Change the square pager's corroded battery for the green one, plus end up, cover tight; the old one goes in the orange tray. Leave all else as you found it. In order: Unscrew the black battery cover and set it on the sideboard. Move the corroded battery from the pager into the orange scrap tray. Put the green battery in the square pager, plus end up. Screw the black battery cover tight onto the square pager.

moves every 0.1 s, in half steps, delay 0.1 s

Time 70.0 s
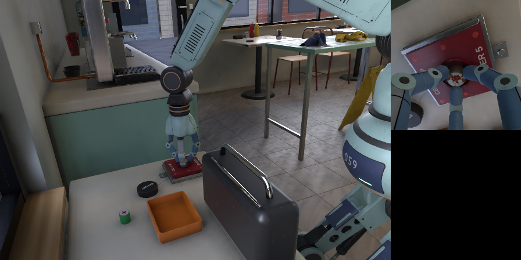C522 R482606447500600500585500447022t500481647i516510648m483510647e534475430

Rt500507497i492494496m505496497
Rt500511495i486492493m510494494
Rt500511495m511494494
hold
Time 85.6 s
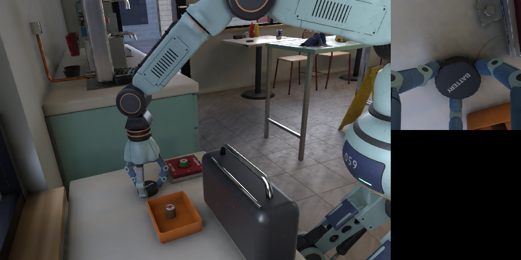C522 R457612422500600500584500446049t500470646i530517646m472517646e525495417

R504458505t500527487
R512436512
R528438529
R550466551
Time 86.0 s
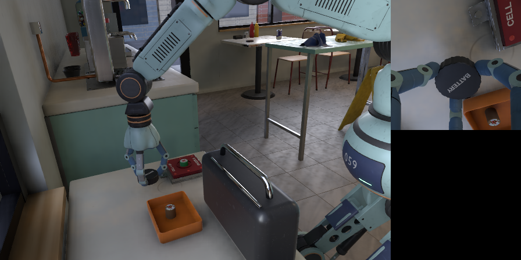C522 R460600425499600500584501446049t500470646i530517646m471516646e529484418

R564490564
R568498569501498497500
R568500569
R564500564
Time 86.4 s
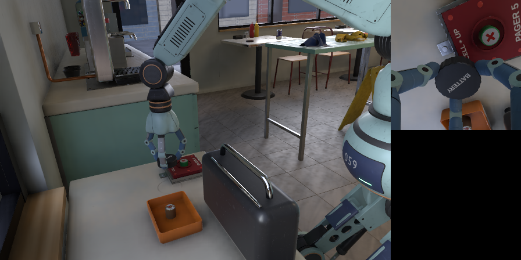C522 R474599440500600500585500447049t500470646i530517646m471516646e534474425

R553504553
R532512534
R516514517
hold
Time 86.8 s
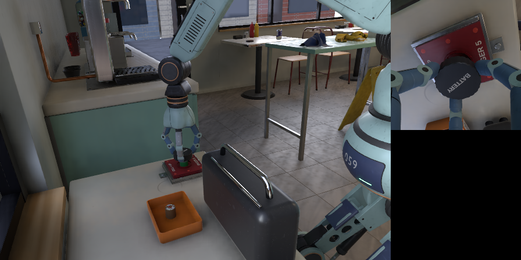C522 R482600448500600500585500447049t500470646i530517646m471516646e536472429

hold
hold
R499510498500498500500
R497520499
R498522501
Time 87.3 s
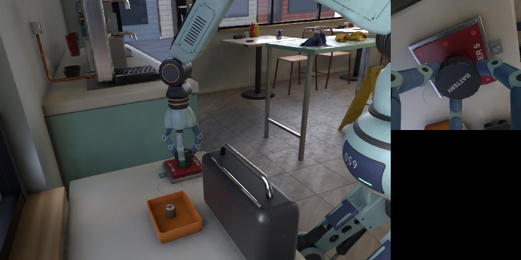C522 R482601448500600500585500448049t500470646i530517646m471516646e536473430

R500520500501502502500i463480479m536480479
R500516500501508502500
R500510500500522500500
R501504502500552500500
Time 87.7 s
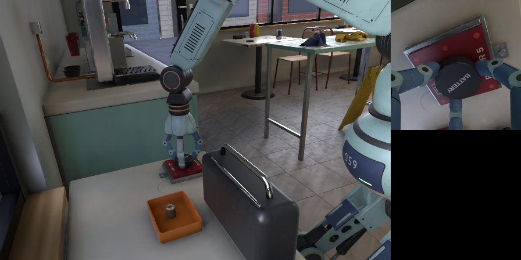C522 R482606448500600500583500444049t500470646i530517646m471517646e534476430

R503502501500582500500
R503502501500600500500
R503502501500606500500
R503502501499610498500
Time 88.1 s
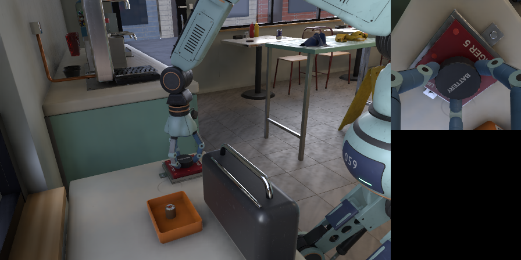C522 R482606448500600500545501411049t500470646i530517646m471517646e534476430

R503502501499612498500i462481479
R502502499500610500500
R504502498500610500500
R502502499500608500500
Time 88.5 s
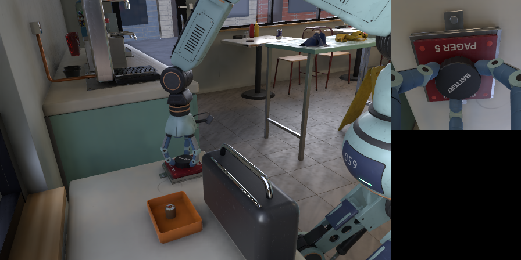C522 R483606448500600500457500410049t500470646i530517646m471517646e534475430

R502502499499610498500
R501502497499608498500
R501502497500610500500
R501502497500610500500
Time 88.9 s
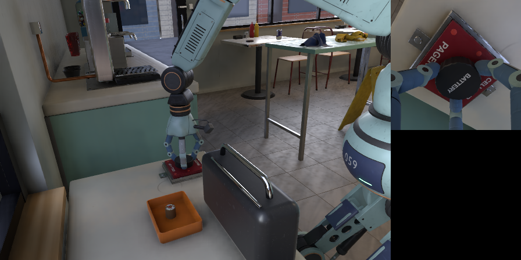C522 R483606448500600500405500469049t500470645i530517646m471517646e534475430

R499502498500610500500
R499502498499608498500
R499502498497608499500
R499502498498608501500t500526488i462481479m537481479
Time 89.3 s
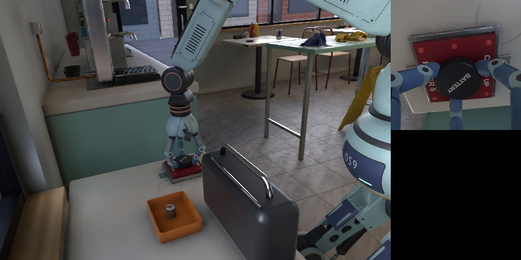C522 R483606447500600500408500539049t500470645i530517646m471517646e534475430

R497502499500608500500
R497502499499610498500
R497502499500610500500
R498502501500608500500
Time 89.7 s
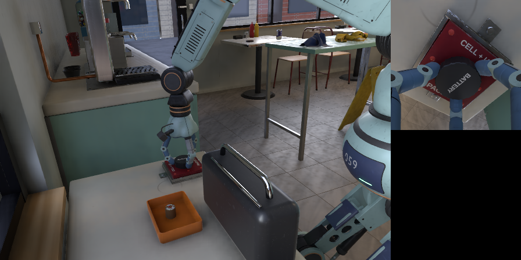C522 R483606447500600500465500594049t500470645i530517646m472517646e534476430

R498502501498608501500
R496502502498610501500
R497502503500608500500
R499502503500610500500
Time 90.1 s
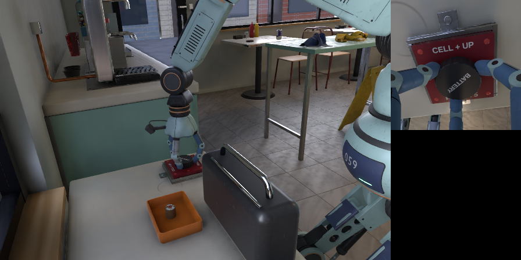C522 R482606447500600500543500590049t500470646i530517646m472517646e534476430

R499502503500610500500
R499502503498608501500
R499502503500602500500
R499502503500582500500
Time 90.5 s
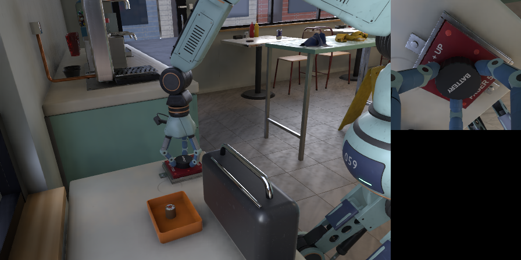C522 R482606447500600500598500522049t500470646i530517646m471517646e534476430

R501502502500554500500
R501502502500526500500i462482479
hold
hold
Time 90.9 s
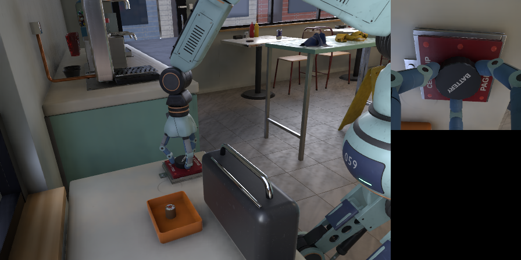C522 R482606447500600500599500488049t500470645i530517646m471517646e534476430

R500500500t500520492i470486486m529485486
Rt500507498i489495497m511494497
Rt500499500i501500500m499500500
R502498499500498500500t500497500i502501500m498501500
R500500500500482500500t500495500i504502500m496502500
R500500500501460502500t500489500i507505500m493505500
R500500500501430502500i507504500m493505500
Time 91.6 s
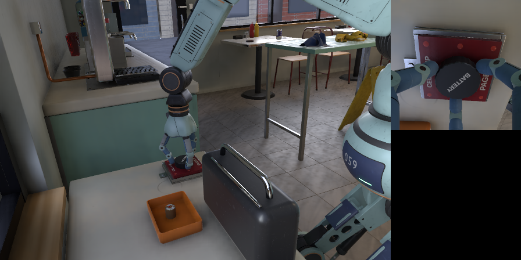C522 R482606447500600500600500497058t500465646i533519646m468519646e534476430

R502500499500406500500i503502500m496503500
R503500501500394500500m499500500
R501500502500390500500i499499500
R500498500500390500500
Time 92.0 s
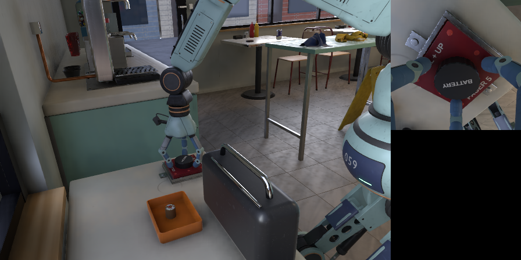C522 R482606447500600500579500562071t500457646i538522646m463522646e534476430

R502500499500390500500t500500501
R502500499498392501500
R500500500498390501500
R500500500501388502500
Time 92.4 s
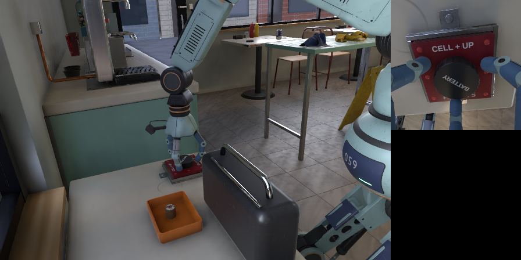C522 R482606447500600499509500600070t500457647i537522646m463521646e534476430

R502500499501388502500
R502500499500392500500
R503500501500398500500
R500500500500418500500
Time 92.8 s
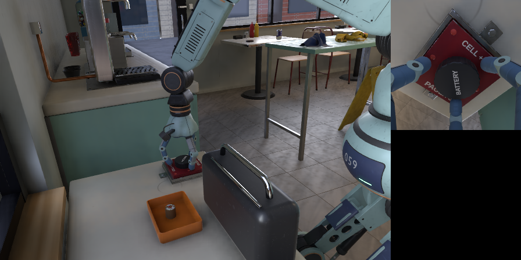C522 R483606447500600500433500574070t500457647i537522646m463521646e534475430

R500500500500444500500
R500500500500472500500
hold
hold
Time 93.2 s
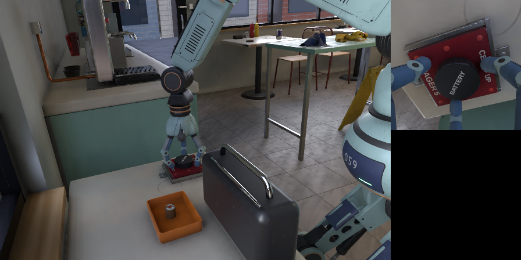C522 R483606447500600500411500546070t500457647i537522646m463521646e534475430

Rt500505500i496498500m504498500
hold
Rt500506500i496498500m504498500
Rt500506500i496497500m504498500
Rt500506500i496497500m504497500
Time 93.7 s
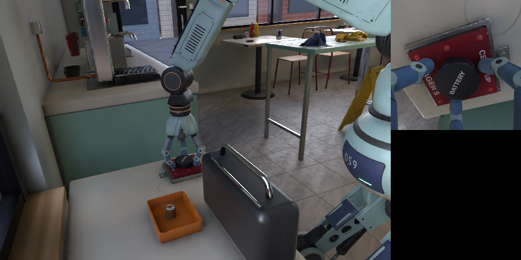C522 R483606447500600500411500547062t500461647i534520646m466520646e534475430

Rt500506500i496497500m504497500
Rt500506500i496498500m504497500
Rt500506498i494497498m506496498
Rt500517494i479488492m521488492
Rt500527487i467481482m533481482
R500500500500502500500t500530485i464479478m537479478
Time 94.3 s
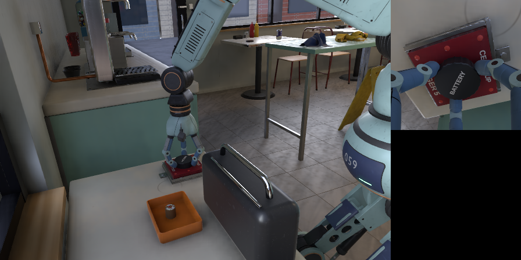C522 R483606447500600500412500547050t500469646i529517646m470517646e534476430

R500500500500518500500t500529486i464479479
R500500500500540500500
R500500500500570500500i464480479m536479479
R500500500500594500500
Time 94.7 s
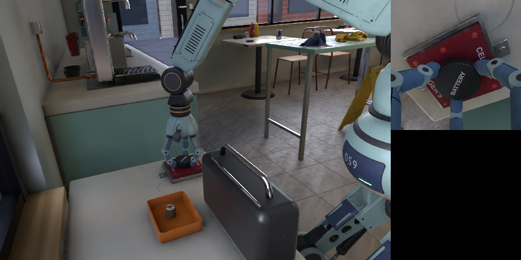C522 R483606447500600500423500564049t500470646i530516646m471517646e534476430

R500500500500606500500
R500500500499610498500
R498500501499610498500
R498500501499610498500
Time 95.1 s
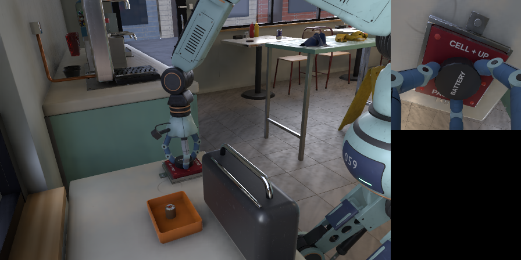C522 R483606447500600500501500600049t500470646i530516646m471517646e534476430

R498500501500612500500
R501502502500610500500
R501500502499604498500i463481479m535479480
R501500502499596498500
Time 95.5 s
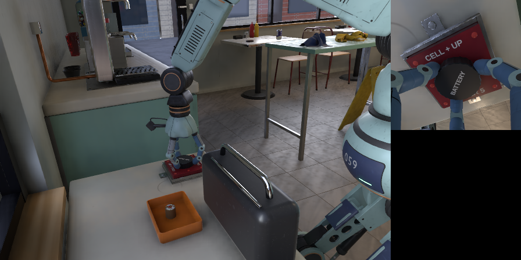C522 R482606447500600500573500569049t500470646i531515646m472518646e534476430

R501502502500578500500i462484480m533478480
R501502502500556500500
R501500502500542500500i460487479m531475480
R502500504499534498500i458490480m528472481
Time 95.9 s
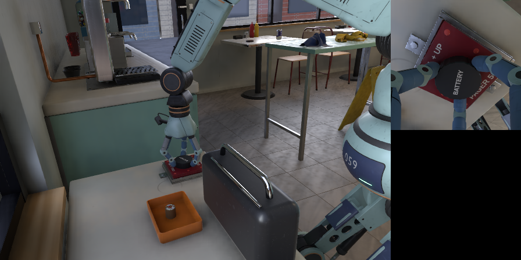C522 R482606447500600500595500531049t500470646i534510645m477523645e534476430

R502500506499522498500i456493479m526469481
Ri455495479m524467481
Ri454497479m524465480
Ri456499479m525464479
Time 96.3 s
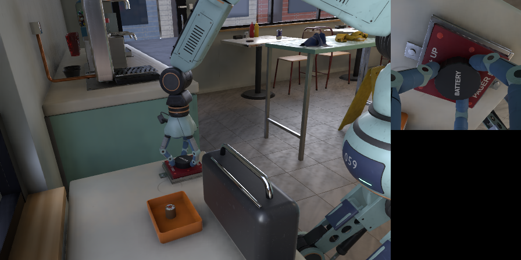C522 R482606447500600499597500523049t500470646i532508645m476524645e534476430

Rt500522491i464497485m523471485
Rt500508498i489498497m509491497
Rt500499500i501500500m500501500
R503498501t500497500i503502500m498501500
R503496501t500496500i504504500m496502500
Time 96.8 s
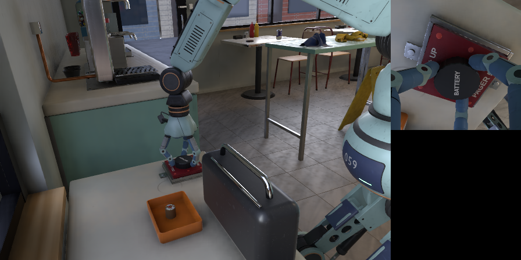C522 R482606447500600499598500522053t500467646i534507645m475525646e534476430

R503486501t500483500i514512501m484505500
R500470500501500502500t500468499i521521501m473508500
R504446498502498504500t500461499i527524501m466511500
R510424498504494509500t500467499i525522500m470511500
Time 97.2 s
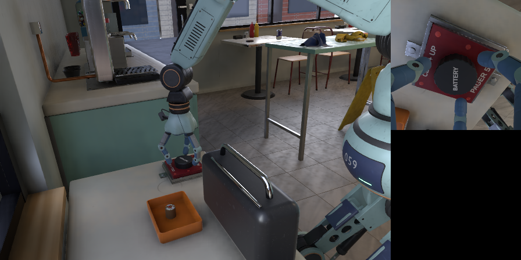C522 R482603447500600500598500521082t500451647i545518647m462529647e535474430

R518414497506486519500t500482500i518514499m479509499
R525412493510478528500
R530416494513474531500t500498501
R528422495513476529500t500499500i500501500m498500500
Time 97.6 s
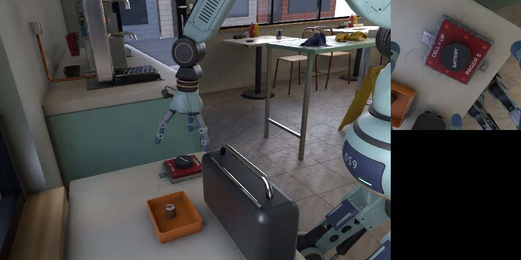C522 R486583446482598505593515534142t500418647i571540646m430541646e552452425

R520442496509482522500
R512462497508488514500
R504482500505494507500
hold
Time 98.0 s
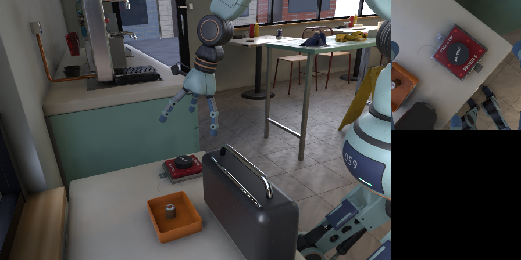C522 R489572446468594508585525546142t500418647i571541646m429541646e561445422

R500502500
hold
hold
hold
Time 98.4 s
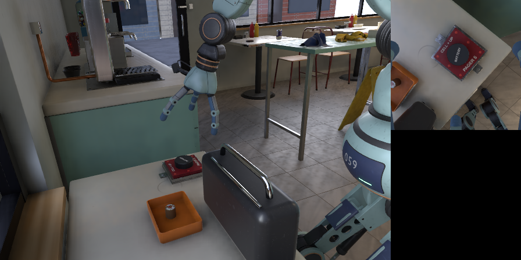C522 R490572446467594509585526547142t500418647i571541646m429541646e562445422

hold
hold
hold
hold
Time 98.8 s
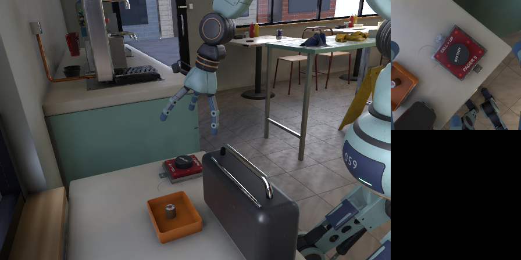C522 R490572446467594509585526547142t500418647i571541646m429541646e562445422

hold
hold
hold
hold
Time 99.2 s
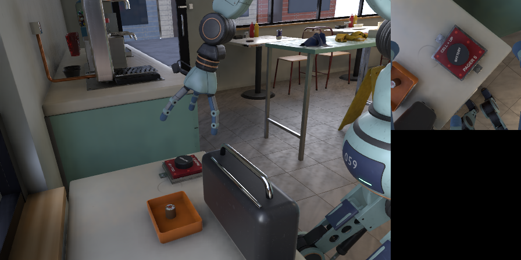C522 R490572446467594509585526547142t500418647i571541646m429541646e562445422

done
